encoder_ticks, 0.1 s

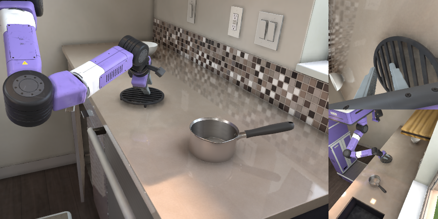R joints 97 60 -100 131 -101 61 65, 709 -25 46, 40 58 -71, -40 -59 -70, 32. Torso joints 466. Camera 341 -1012 452, 37 82 -43, 92 -39 4
3156,2731,915,3539,896,2746,2785,32,466

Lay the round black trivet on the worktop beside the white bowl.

3247,2727,885,3563,882,2736,2787,34,466
